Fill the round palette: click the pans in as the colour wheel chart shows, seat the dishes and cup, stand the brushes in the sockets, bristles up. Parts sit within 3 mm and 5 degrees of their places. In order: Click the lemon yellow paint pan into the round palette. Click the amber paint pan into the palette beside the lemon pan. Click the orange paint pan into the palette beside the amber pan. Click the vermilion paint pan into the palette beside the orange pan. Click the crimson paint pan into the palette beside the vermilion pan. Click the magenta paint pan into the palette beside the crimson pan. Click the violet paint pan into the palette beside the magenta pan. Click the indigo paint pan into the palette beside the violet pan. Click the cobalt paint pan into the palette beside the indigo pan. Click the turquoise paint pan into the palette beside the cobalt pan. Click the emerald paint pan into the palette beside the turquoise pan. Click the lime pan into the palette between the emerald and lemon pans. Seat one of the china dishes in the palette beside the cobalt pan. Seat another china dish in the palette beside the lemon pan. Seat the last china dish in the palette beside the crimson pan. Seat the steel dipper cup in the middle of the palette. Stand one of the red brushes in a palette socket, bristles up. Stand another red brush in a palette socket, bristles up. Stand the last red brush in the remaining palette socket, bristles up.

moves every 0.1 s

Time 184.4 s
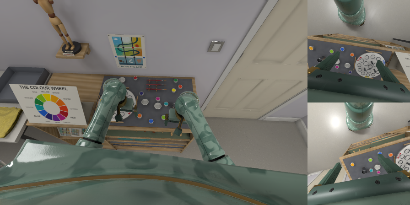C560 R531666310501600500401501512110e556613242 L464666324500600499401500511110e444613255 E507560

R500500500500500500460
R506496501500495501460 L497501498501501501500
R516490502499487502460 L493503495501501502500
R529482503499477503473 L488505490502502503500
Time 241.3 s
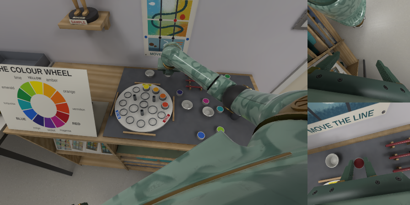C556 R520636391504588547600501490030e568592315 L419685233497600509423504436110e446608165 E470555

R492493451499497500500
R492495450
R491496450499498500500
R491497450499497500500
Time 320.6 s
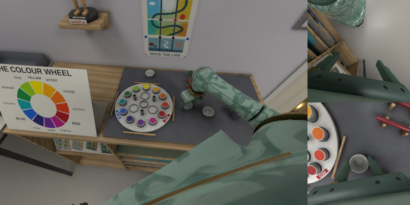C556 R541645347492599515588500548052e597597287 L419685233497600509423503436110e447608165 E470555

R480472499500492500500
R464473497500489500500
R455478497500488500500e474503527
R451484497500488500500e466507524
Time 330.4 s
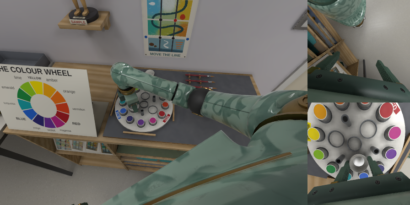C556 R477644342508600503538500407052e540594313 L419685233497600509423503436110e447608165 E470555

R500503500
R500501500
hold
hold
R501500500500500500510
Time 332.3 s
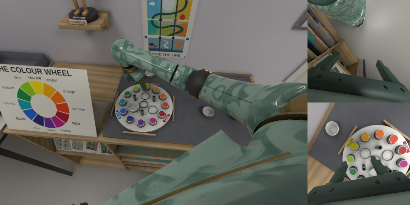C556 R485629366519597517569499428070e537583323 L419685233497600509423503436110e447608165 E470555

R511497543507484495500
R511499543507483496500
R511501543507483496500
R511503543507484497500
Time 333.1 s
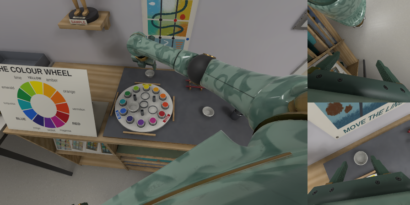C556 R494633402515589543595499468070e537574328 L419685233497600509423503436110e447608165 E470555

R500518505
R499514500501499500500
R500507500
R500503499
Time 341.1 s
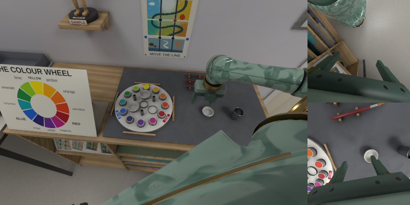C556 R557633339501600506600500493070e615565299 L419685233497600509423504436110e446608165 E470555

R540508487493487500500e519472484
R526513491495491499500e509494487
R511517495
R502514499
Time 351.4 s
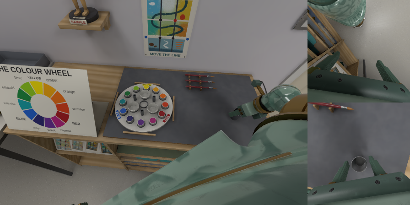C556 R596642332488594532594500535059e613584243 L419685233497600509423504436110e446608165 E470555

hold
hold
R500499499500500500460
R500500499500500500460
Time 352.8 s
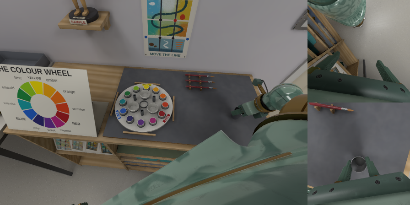C556 R595638332488594532594500535040e614583242 L419685233497600509423503436110e446608165 E470555

R481470503500499500500e509491508
R467469505e511490517
R458474507500498500500e510493525
R453481508e507496532
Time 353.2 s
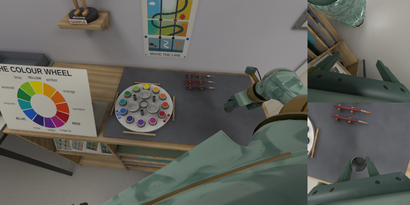C556 R580626334488594532593500536040e618579249 L419685233497600509423503436110e447608165 E470555

R450485508e505497539
R448488508500498501500e503497546
R448491508e500496551
R447493508499498501500e496494556
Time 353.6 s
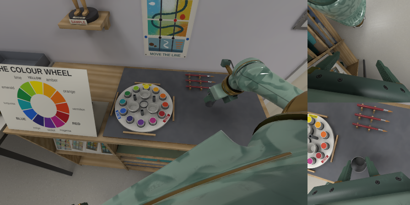C556 R557622338487594532593500538040e619578269 L419685233497600509423503436110e446608165 E470555

R448494507e490493558
R448495507500498501500e482498556
R448496508e472511548
R448497508500498502500e460525538
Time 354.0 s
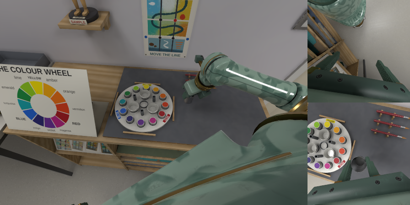C556 R535620341487594532592499539040e611578294 L419685233497600509423503436110e447608165 E470555

R447499508e452532530
R446500507500498501500e448530525
R445501507e445526521
R447503507500498501500e446522516
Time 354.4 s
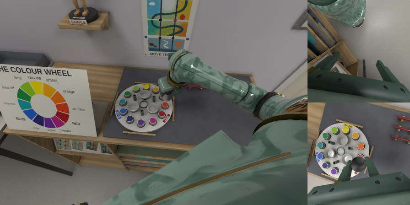C556 R512621345486594531591500541040e588591306 L419685233497600509423503436110e447608165 E470555

R448505507e448518512
R449509507500498501500e449515508
R455516506
R462521504
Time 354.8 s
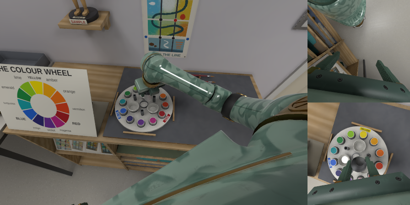C556 R492626348485594530590500543040e567597310 L419685233497600509423503436110e447608165 E470555

R478521502501499501500
R493519500
R500513499
R501508499
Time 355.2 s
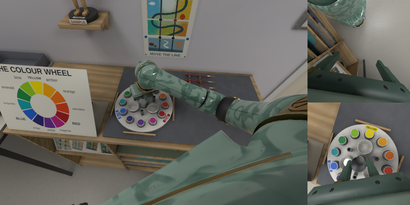C556 R488633348484594531590501544040e562599308 L419685233497600509423503436110e446608165 E470555

R500503500
hold
hold
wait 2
R501504499
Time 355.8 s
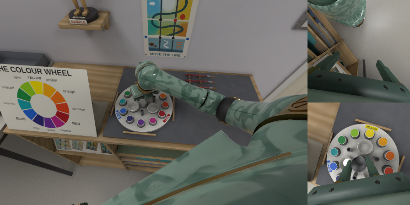C556 R488634348484594531590501544040e563599308 L419685233497600509423504436110e447608165 E470555

R501509499
R501509499
R500506499
R500505499
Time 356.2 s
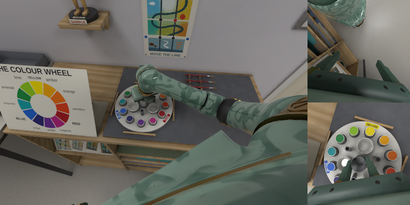C556 R488638348484594531590501544040e563600307 L419685233497600509423503436110e447608165 E470555

R500504500
R500503500
hold
R500501499
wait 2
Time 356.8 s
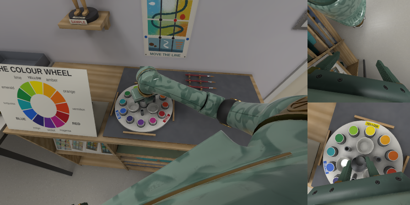C556 R488639348484594531590501544040e563600307 L419685233497600509423504436110e447608165 E470555

R500501500500500500512
hold
hold
hold
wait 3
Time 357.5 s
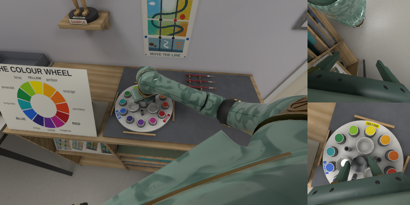C556 R488639348484594531590501544052e563600306 L419685233497600509423504436110e447608165 E470555

Re504491510
R500500499e508483518
Re507483518
hold
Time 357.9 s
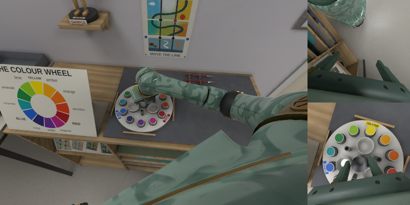C556 R488639348484594531590500544052e566595312 L419685233497600509423503436110e447608165 E470555

hold
hold
R501487500
R501475500500503499500
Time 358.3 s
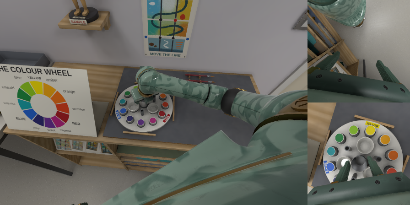C556 R488637348484594531590501544052e566594313 L419685233497600509423504436110e447608165 E470555

R503477501500517499500
R505483503500533500500
R508487504501539500500
R511488505501541499476
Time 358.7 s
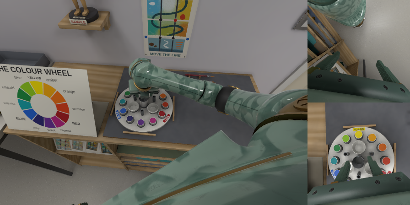C556 R491629349498594535600500504052e560594315 L419685233497600509423503436110e447608165 E470555

R513489505501541499500
R513490505502540498500e486484516
R513491505502540498500e494463534
R515492506501541498500e498450539
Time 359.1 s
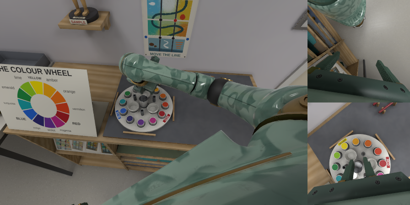C556 R496624351521592532584500446028e555587322 L419685233497600509423503436110e447608165 E470555

R516492506500542498500e497445535
R517492506500541498500e495451526
R517493506500541498500
R515493505500541498500
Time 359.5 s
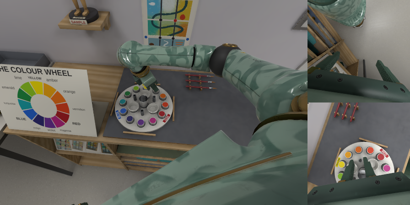C556 R503622354538591514536500407028e553567333 L419685233497600509423503436110e447608165 E470555

R515493505500541497500
R515494505500540497500
R514494506499540498500
R514494506499540498500
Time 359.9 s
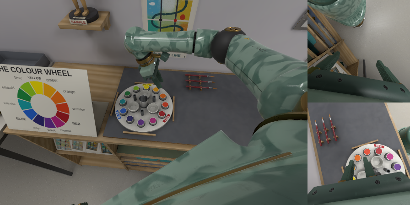C556 R510619356542590488474499404028e552558336 L419685233497600509423504436110e447608165 E470555

R514494506499540497500e506491502
R513495506499539497500
R514495507498539498500
R514495507498539498500
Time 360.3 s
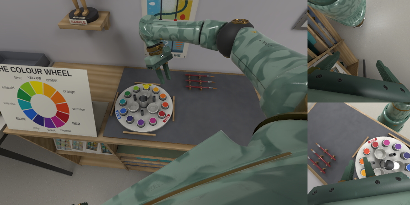C556 R516617359530588463422500437028e556554337 L419685233497600509423504436110e447608165 E470555

R514496508498540498500e517498499
R514496509497540499500e520500498
R515495510497540499500e524499497
R516495511497540500500e528498496
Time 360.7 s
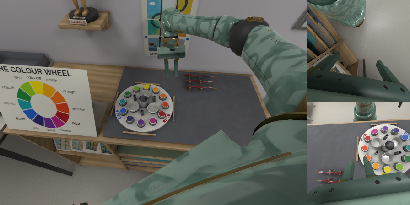C556 R522615363503586448400500495028e565553336 L419685233497600509423504436110e447608165 E470555

R517496511497539500500
R518496512496539501500
R519496513496540502500
R521496513497540502500
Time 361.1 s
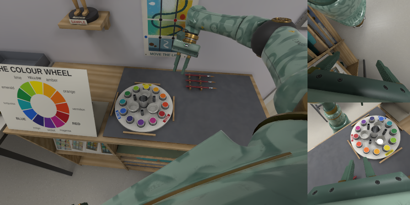C556 R530613369470582452416501554028e579552333 L419685233497600509423504436110e447608165 E470555

R525496513497539503500
R528495514497539504500
R532496512497539506500
R537497510497539507500
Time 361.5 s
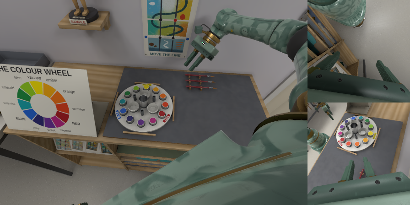C556 R542611375442578475462501592028e598550323 L419685233497600509423504436110e447608165 E470555

R542499505498537508500
R542502501500532508500
R527510499500518505500
R508516499
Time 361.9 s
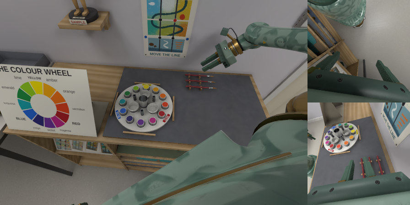C556 R558613376430571504506501600028e612545311 L419685233497600509423504436110e446608165 E470555

R499514500500500500500
R499509500
hold
hold
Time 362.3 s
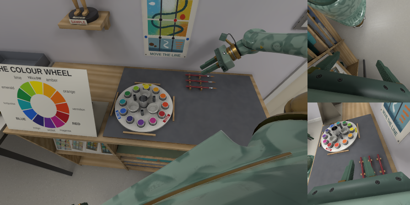C556 R558617376430571504506501600028e611547311 L419685233497600509423503436110e446608165 E470555

R500500499
hold
hold
R500504500e500506500 L500505499e501504501
R500513500e501515499 L500513499e502512501
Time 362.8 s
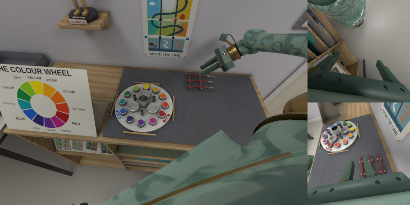C556 R559618376430571504506501600028e612547311 L419686233497600509423504436110e447608165 E470555

R500521500e501522500 L500520500e502519502
R500525500e500524500 L500524500e502521503
R500526500500501500500e500524501 L500525500500500500500e502520503
R500522500e500521501 L501522500e501519502
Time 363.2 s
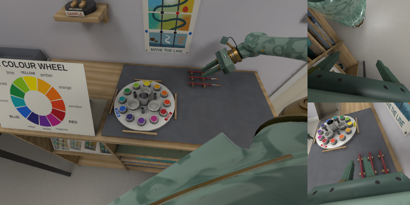C556 R560620373430571504506501600028e613548308 L421687230497600509423503436110e449608163 E470555

R500519500e501518501 L501519500e501519501
R500517500e501517501 L500518500e502519501
R500514499e502515500 L499515500e503518501
R500507499e502509500 L499508501e503512500
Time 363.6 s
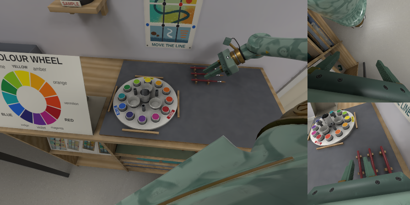C556 R562618370430571504506501600028e615546306 L422686228497600509423503436110e452606161 E470555

R501500500500500501500
R500499499
hold
hold
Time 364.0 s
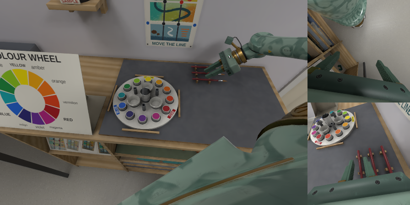C556 R562617370429571504506501600028e616546305 L422685227497600509423503436110e452606161 E470555

R499504499500502500500
R498508498501503500500
R498511498
R499514499
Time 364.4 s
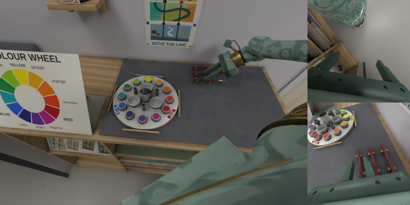C556 R561620370429571506509500600028e616546305 L422685227497600509423503436110e452606161 E470555

R500513500
R500510500
R500507499
R500505499
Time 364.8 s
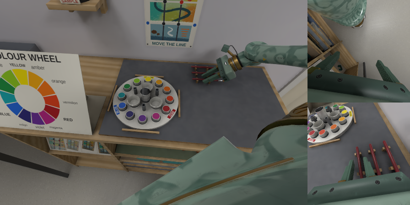C556 R561625369429571506509500600028e615550306 L422685227497600509423503436110e452606161 E470555

hold
hold
R500499500500500500472
hold
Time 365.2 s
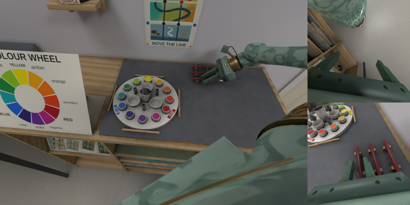C556 R561626369430571506509500600016e615550306 L422685227497600509423503436110e452606161 E470555

R500500500
hold
hold
hold
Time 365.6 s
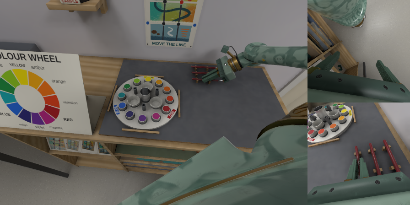C556 R561626369429571506509500600008e615550306 L422685227497600509423503436110e452606161 E470555

R499489502500497498500
R497479505500493495500
R491477509500487491500
R484480513500483488500
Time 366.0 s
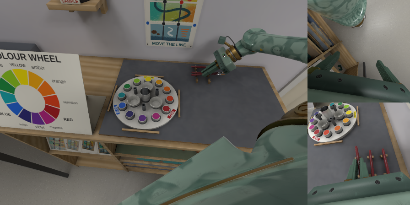C556 R558618372436577496494500600008e613550308 L422685228497600509423503436110e452606161 E470555

R480483515501481487500
R478484514503481487500
R475486512504481487500
R473487510505480487500
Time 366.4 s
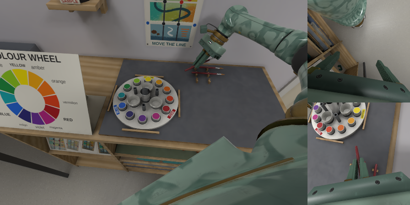C556 R548611378456588484466500594008e601557319 L422685227497600509423503436110e452606161 E470555

R472488507506480487500
R472488505507480487500
R471488503507481488500
R471489501508481490500
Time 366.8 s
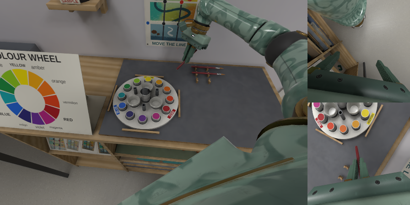C556 R536606380478596483440500580008e587557327 L422685227497600509423503436110e452606161 E470555

R471491498509481490500
R471491496509481491500
R471491494510480492500
R471492493511480492500
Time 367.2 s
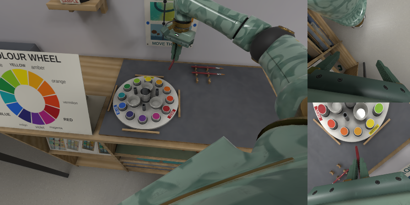C556 R523602378496600495418500558008e578556331 L422685227497600509423503436110e452606161 E470555

R471492491511481493500
R472493489511481494500
R472494488512481495500
R473494486512481496500
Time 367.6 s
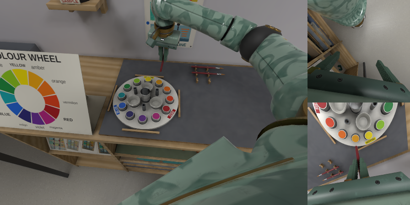C556 R510600374504599513405500531008e571556333 L422685227497600509423503436110e452606161 E470555

R475494485512481497500
R475495484512481498500
R476496484513481499500
R476496483513481500500
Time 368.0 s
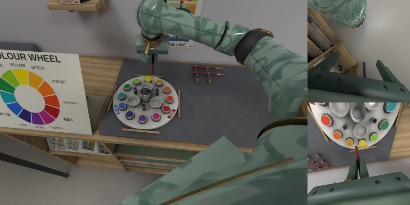C556 R499597367500594533400500502008e568558333 L422685227497600509423503436110e452606161 E470555

R477496482513481501500
R479497481513481502500
R480497481513481503500e501517494
R480498481512481504500e502516494
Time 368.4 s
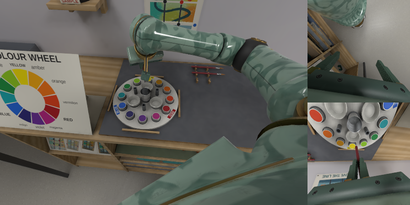C556 R489596359485586549404500472008e567564332 L422685227497600509423503436110e452606161 E470555

R481499482512481504500
R482499482512481505500
R483501483512481507500
R485504486510482507500
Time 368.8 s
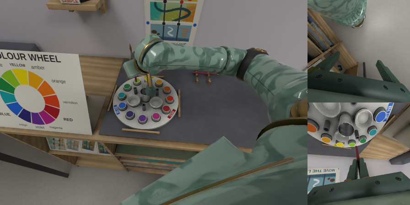C556 R481596351463574557416500446008e571570329 L422685227497600509423503436110e452606161 E470555

R492510492506489504500
R497515497
R500512499500500501500
R501507500
